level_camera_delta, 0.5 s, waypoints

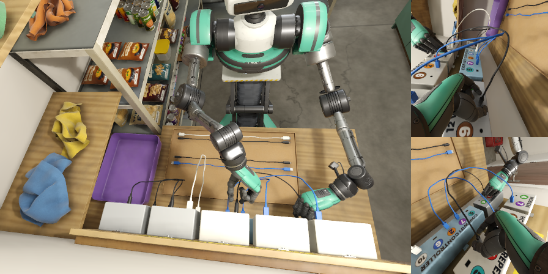R 1 669 98, -38 68 -62, 91 40 -12, 9, tips 15 30 124, 15 64 125, 6 44 74, -10 40 66, -22 39 60. L 223 827 56, -25 72 -64, 97 24 -10, 16, tips 15 -25 125, 16 -68 125, 6 -43 74, -10 -40 66, -21 -39 60. Base. Camera 1034, -13 90 41, 99 14 0

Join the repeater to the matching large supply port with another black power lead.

R502500504500500500496t500505500i501495500m500500500r499500500l500500500 L500500500500500500499t500500500i500500500m500500500r500500499l500500500 B500500500
